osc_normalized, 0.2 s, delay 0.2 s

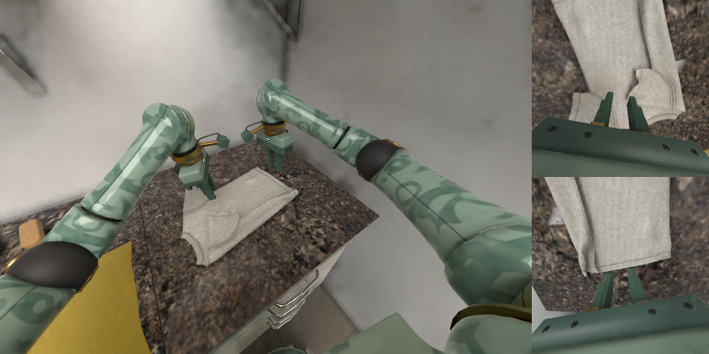R 581 -213 492, -9 -4 -99, 92 38 -10, 26. L 538 -1 491, -3 -18 -98, -98 17 0, 26. Base. Head -20 43. Camera 168 -29 863, 69 -25 -68, -34 -94 0

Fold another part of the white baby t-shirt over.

[0.118, 0.058, -0.045, 0.014, -0.039, 0.000, 0.53, 0.148, 0.068, -0.046, 0.013, -0.004, 0.000, 0.53, 0.000, 0.000, 0.000, 0.000, 0.000]
